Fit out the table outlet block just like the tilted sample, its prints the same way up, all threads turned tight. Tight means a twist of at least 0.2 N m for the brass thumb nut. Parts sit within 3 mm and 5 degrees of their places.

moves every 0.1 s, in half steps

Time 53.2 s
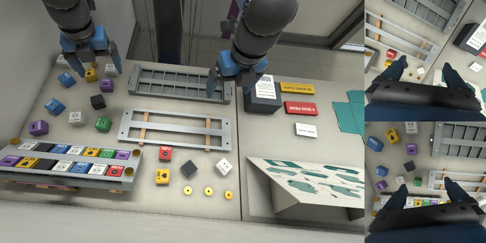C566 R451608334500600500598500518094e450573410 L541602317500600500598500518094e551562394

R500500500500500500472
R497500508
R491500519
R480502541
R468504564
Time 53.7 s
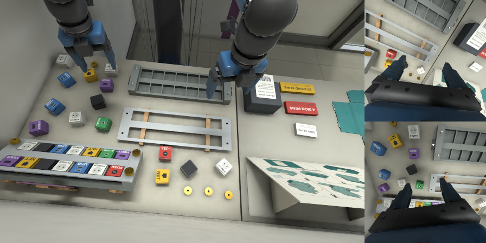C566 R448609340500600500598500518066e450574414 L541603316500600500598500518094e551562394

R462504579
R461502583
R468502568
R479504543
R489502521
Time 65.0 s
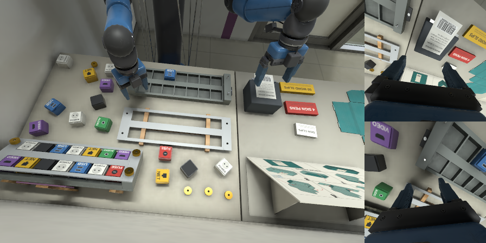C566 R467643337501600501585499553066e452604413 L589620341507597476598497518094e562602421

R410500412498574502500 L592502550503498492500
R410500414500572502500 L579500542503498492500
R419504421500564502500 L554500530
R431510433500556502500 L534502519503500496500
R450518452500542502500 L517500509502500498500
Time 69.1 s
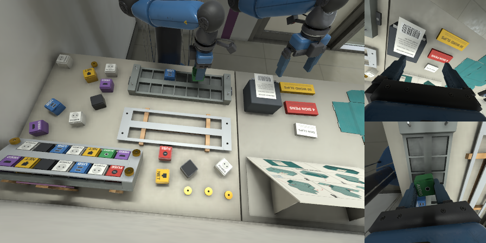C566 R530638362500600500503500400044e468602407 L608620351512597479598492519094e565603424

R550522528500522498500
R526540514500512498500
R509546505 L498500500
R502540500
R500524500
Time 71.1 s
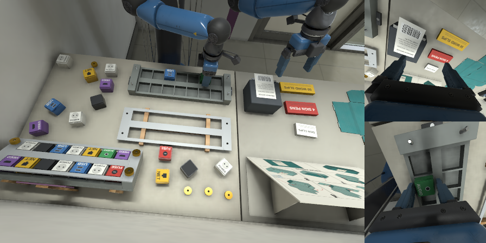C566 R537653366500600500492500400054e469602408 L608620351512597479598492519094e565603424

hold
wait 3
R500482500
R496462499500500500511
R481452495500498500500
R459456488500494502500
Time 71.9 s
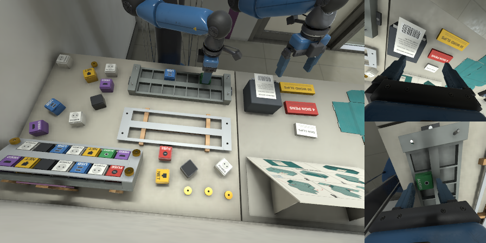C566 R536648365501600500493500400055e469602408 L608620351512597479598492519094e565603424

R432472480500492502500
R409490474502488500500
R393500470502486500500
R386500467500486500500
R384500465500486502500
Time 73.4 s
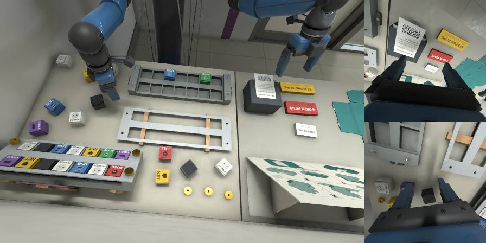C566 R446643340501600501533500405066e450604416 L608620351512597479598492519094e565603424

R409510472500488502500
R436518480500492502500
R462522486500496502500
R483516493
hold
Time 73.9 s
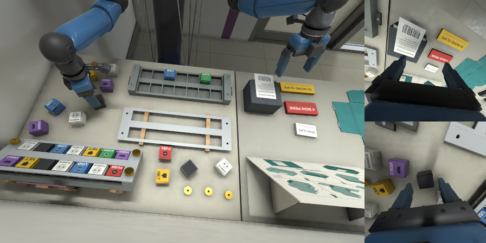C566 R431647335501600501538500408066e448604411 L608620351512597479598492519094e565603424

hold
hold
R502512498
R502526498
R502532500
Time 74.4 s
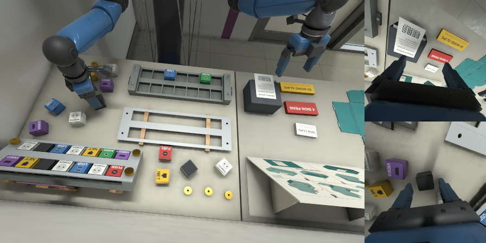C566 R431649335500600500538500408066e449604412 L608620351512597479598492519094e565603424

R500530500498502500467
R500520500
R500510500
R500504500
hold
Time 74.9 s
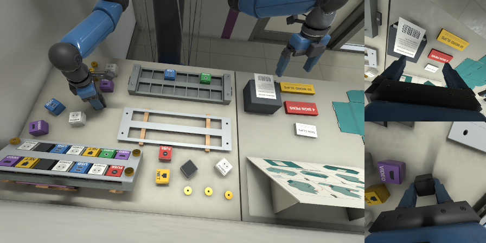C566 R431655335500600500538500407044e449604413 L608620351512597479598492519094e565603424

hold
hold
hold
R500482502
R502460502
R511440506500502500500
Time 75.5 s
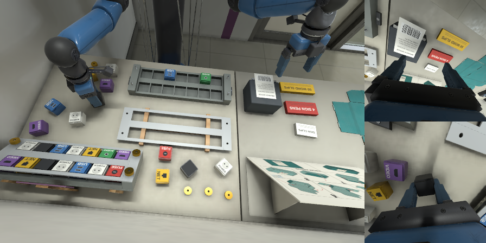C566 R432649335500600500537499407044e449604412 L608620351512597479598492519094e565603424

R526430516500506500500
R550444532502512500500
R572464545502516500500
R591482556500522500500
R602496564500524498500
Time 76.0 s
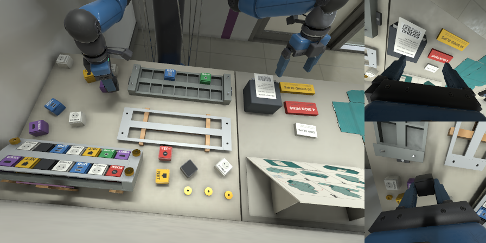C566 R450638346499600500523500403044e450604421 L608620351512597479598492519094e565603424

R605500568500524498500
R607500568500526498500
R607502566500526498500
R604502564500526498500
R589502556500522498500
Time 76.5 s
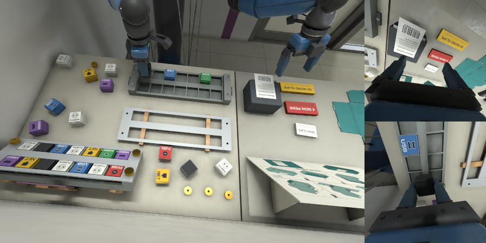C566 R476638363499600499501499400044e444603432 L608620352512597479598492519094e565603424

R570506545502516498500
R546524529502512498500
R524542514
R509546505500502498500
R502540502
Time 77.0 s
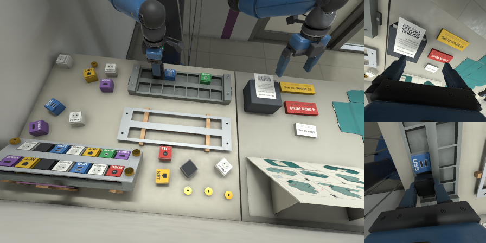C566 R487647370500600500492500400044e441603432 L608620351512597479598492519094e565603424

R500524500
hold
hold
hold
R500502500
R500506500
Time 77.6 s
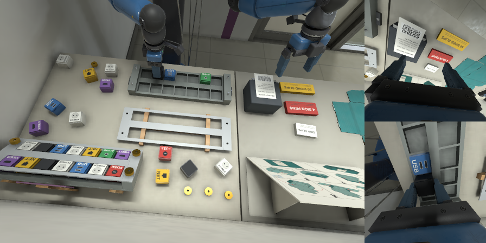C566 R487649370500600500492500400044e440603433 L608620351512597479598492519094e565603424

R500508500
R500508500
R500510500
R500510500
R500510500
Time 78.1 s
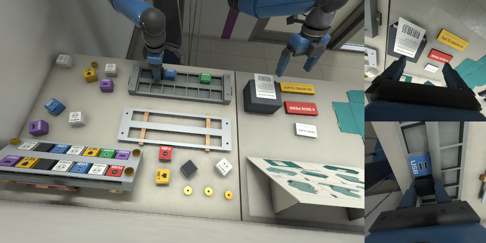C566 R487651370500600500492500400044e440603433 L608620351512597479598492519094e565603424

R500510500
R500508500500500500511
hold
hold
hold
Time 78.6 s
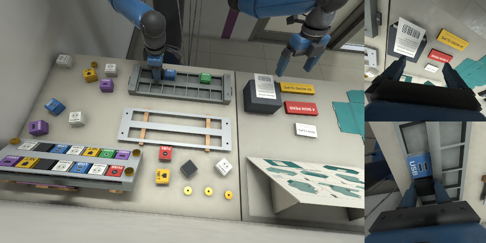C566 R487653370500600500492500400044e440603433 L608620351512597479598492519094e565603424

hold
hold
hold
hold
R500482500
R498462500500500500511
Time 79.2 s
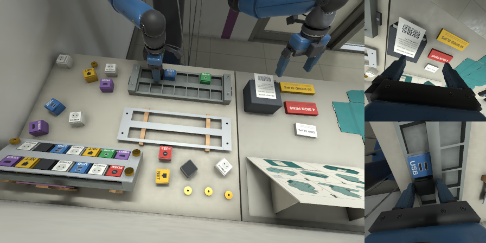C566 R487652369500600500492500400055e440603433 L608620351512597479598492519094e565603424

R486454496500496500500
R471456488500490500500
R443472475500480500500
R416490463500472500500
R398500455500466502500
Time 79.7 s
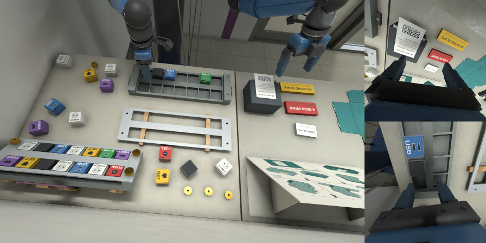C566 R475643364501600500506500400064e443603435 L608620351512597479598492519094e565603424

R384500449500460502500
R377500445500458502500
R375500445500458502500
R376502447500458502500
R377502445500458502500
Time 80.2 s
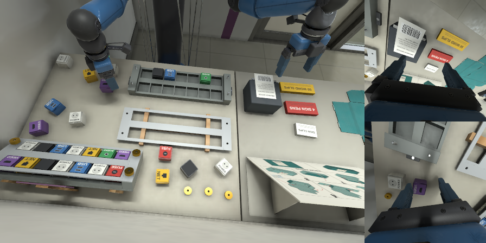C566 R446643351501600500540500408066e451604427 L608620352512597479598492519094e565603424

R375500445500458502500
R375500445499458504500
R377500445499458504500
R379500446500460502500
R388504451500462502500
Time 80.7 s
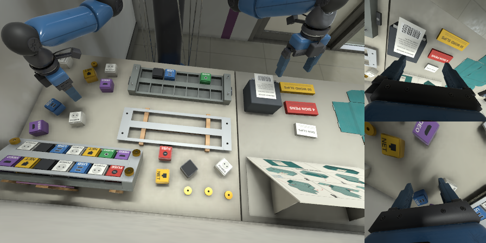C566 R412643337501600500573500431066e443603405 L608620351512597479598492519094e565603424

R405508458500468502500
R432516470498478502500
R460522482498486502500
R483514491500492502500
hold
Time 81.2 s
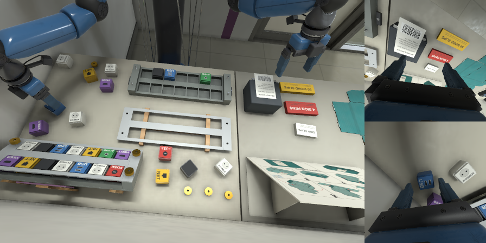C566 R392647329500600500586500450066e435600395 L608620351512597479598492519094e565603424

R500500500
hold
R500504500
R502514498
R503524496
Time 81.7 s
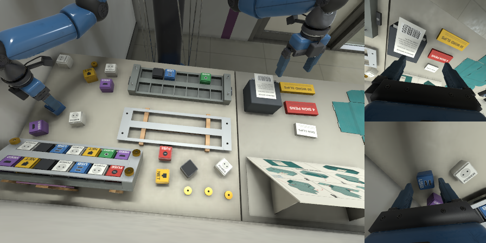C566 R393648328500600500586500450066e435600395 L608620351512597479598492519094e565603424

R502530498
R502532500500500500467
R500522500
R500510500
hold
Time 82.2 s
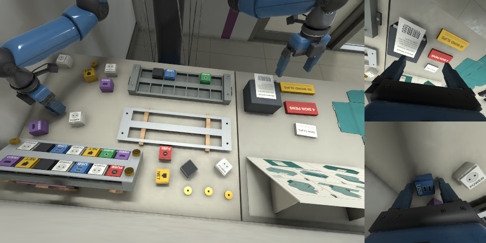C566 R393655328500600500586500450066e435600396 L608620351512597479598492519094e565603424

R500500500
hold
hold
hold
hold
hold
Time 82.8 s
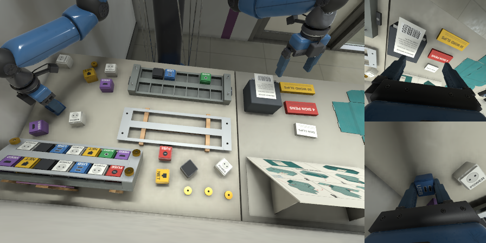C566 R393655328500600500586500450044e435600396 L608620351512597479598492519094e565603424

hold
R500480500
R502460500500502500500
R514440502500504500500
R529430506500506500500
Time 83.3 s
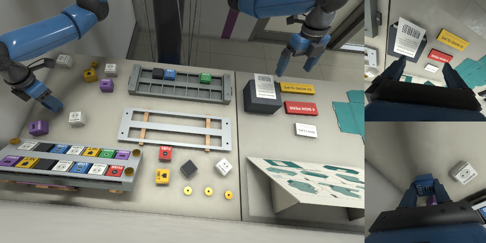C566 R394647328500600500586500448044e436600396 L608620351512597479598492519094e565603424

R555444510500514500500
R583464514500520498500
R605484517500524498500
R616496519500528498500
R620500522500530498500
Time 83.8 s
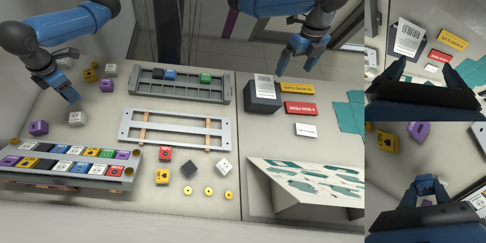C566 R418638332500600500574500433044e445603404 L608620351512597479598492519094e565603424

R620500522500530498500
R622502522500530498500
R622502522500530498500
R622500520500530498500
R620500520500530498500
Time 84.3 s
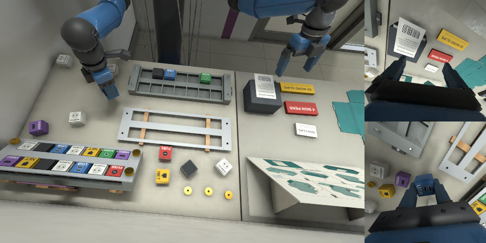C566 R451638338499600500552500414044e450604414 L608620351513597479598492519094e565603424

R622502520500530498500
R622502520500530498500
R620500520500530498500
R622500520500530498500
R622500520500530498500
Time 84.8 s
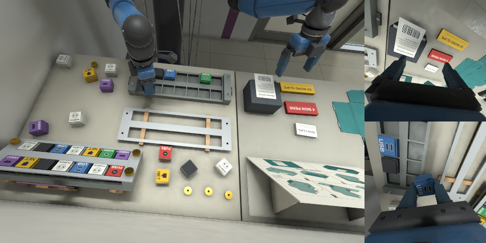C566 R481638343499600500528500404044e453604413 L608620351513597479598492519094e565603424

R622500520500530498500
R622500520500530498500
R618500520500528498500
R603500517500524498500
R581504512500520498500
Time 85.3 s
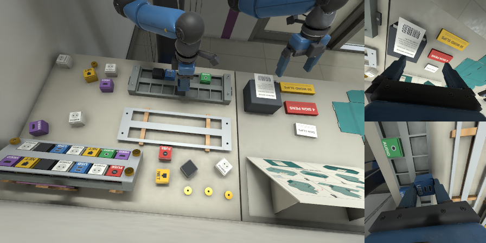C566 R513638348499600500501500400044e464602405 L608620351512597479598492519094e565603424

R553522508500514498500
R528540504
R510546499500502498500
R502540500
R500524500
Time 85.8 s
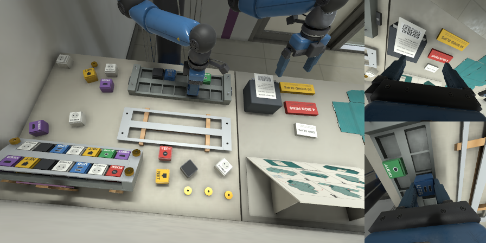C566 R523648350500600500492500400044e466602404 L608620351512597479598492519094e565603424

hold
hold
hold
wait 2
R500504500
R500508500
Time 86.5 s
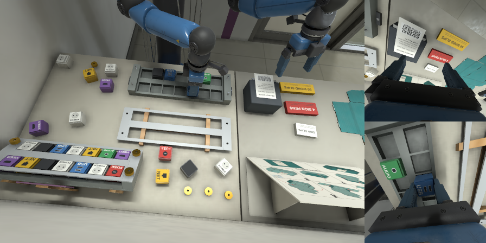C566 R523649350500600500492500400044e466602404 L608620351512597479598492519094e565603424

R500510500
R500510500
R500510500
R500508502
R500508500
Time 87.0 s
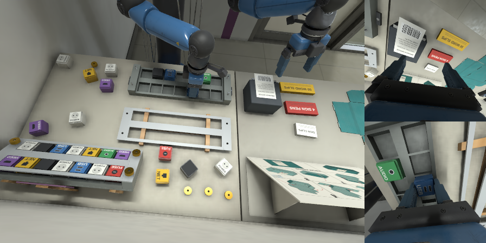C566 R523652350500600500492500400044e466602405 L608620351512597479598492519094e565603424

R500510500500500500511
hold
hold
R500500500
hold
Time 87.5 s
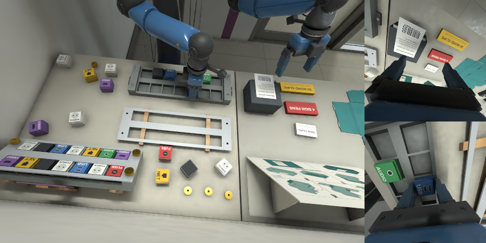C566 R524653350500600500492500400050e466602405 L608620351512597479598492519094e565603424

hold
hold
hold
R500482500
R499462496500500500505
R493454481
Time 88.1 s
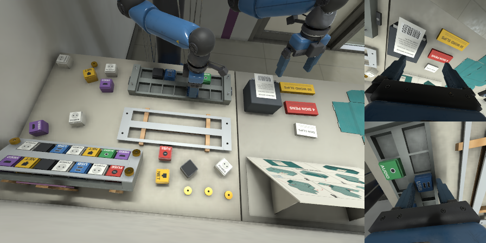C566 R523648349500600500492500400055e466602404 L608620351512597479598492519094e565603424

R485454463
R475470436
R466490414
R460500399
R460500391
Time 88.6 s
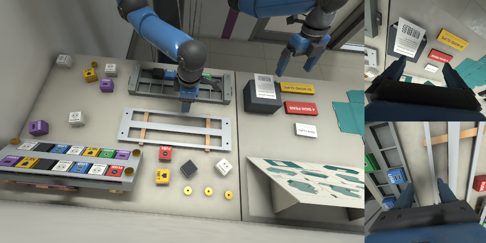C566 R515643327500600501492501400060e469599393 L608620351512597479598492519094e565603424

R458500389
R458500391
R458498391
R459498393
R462504401498498502500
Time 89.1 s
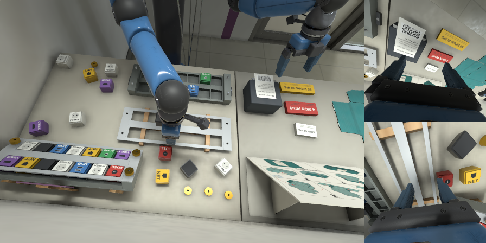C566 R503643297500600501493501400060e471589372 L608620351512597479598492519094e565603424

R468508414
R478516442
R487520466
R496514485
R501504496
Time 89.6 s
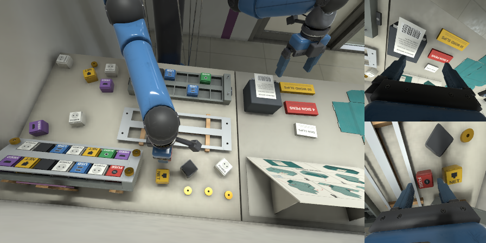C566 R498647285500600500493500400060e472579360 L608620351512597479598492519094e565603424

hold
hold
hold
R500504500
R500510500
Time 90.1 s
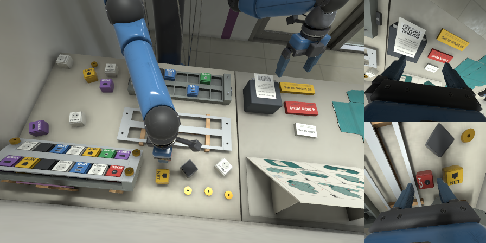C566 R498648286500600500493500400060e472580360 L608620351512597479598492519094e565603424

R502510500
R502510500500502500500
R502510500
R500510500
R500510500
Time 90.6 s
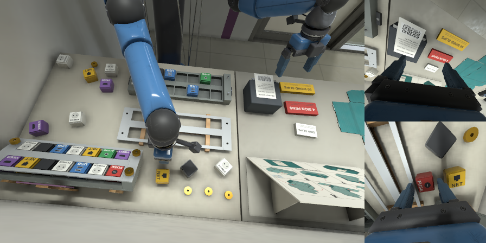C566 R499651286500600500492500400060e472579360 L608620351512597479598492519094e565603424

R500510500
R500510500
R500510500
R500508500
R500506500
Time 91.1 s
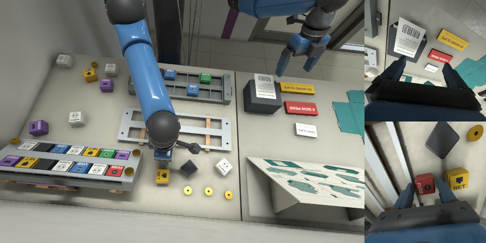C566 R499654286500600500492500400060e472578359 L608620351512597479598492519094e565603424

hold
hold
R500498500500500500473
R500500500
hold
hold
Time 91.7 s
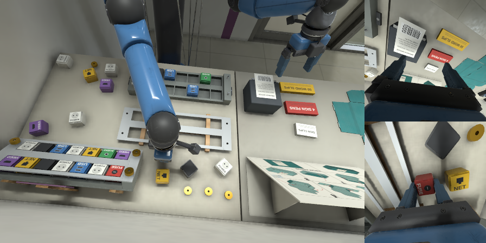C566 R499654286500600500492500400044e472578359 L608620351512597479598492519094e565603424

hold
hold
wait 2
R500480500
R502458502
R508440511
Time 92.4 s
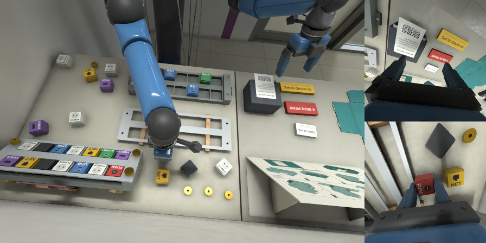C566 R499649285500600500492500400044e472579360 L608620351512597479598492519094e565603424

R517432525
R534444543500500498500
R551464564498500498500
R565482580
R572496589
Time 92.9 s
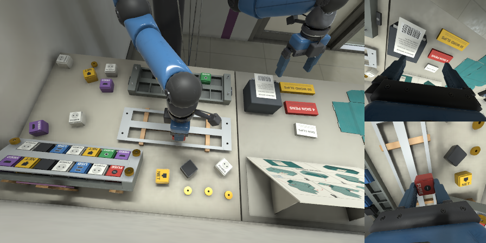C566 R512637302501600498492498400044e474587372 L608620351512597479598492519094e565603424

R573500594
R575500596
R575500594
R573500594
R573500594
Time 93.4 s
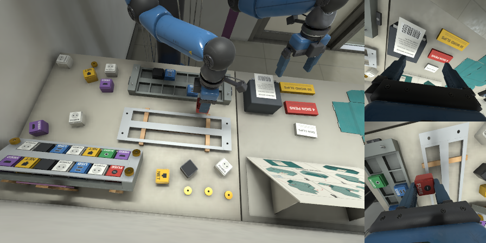C566 R533637328501600498492498400044e479593386 L608620351512597479598492519094e565603424

R571502591502500498500
R567500583
R556504571
R539522550502500500500
R522540530502500502500
